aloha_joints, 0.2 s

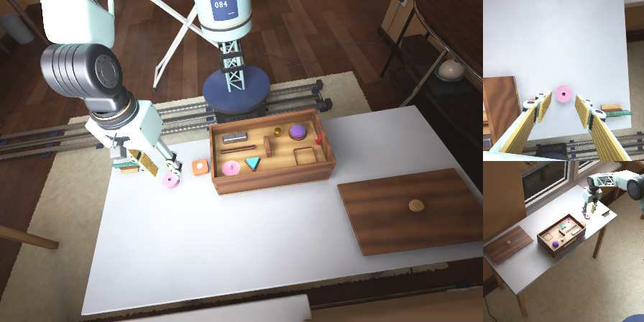R joints 16 65 66 0 49 1, 984 -266 808, -1 0 -100, -28 -96 0, 65. Torso joints 160. Camera 1353 -27 1363, -54 -2 -84, 13 99 -10
[0.272, 1.136, 1.151, 0.001, 0.861, 0.011, 0.37, 0.160]

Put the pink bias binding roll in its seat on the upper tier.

[0.270, 1.135, 1.160, -0.004, 0.846, 0.018, 0.37, 0.160]
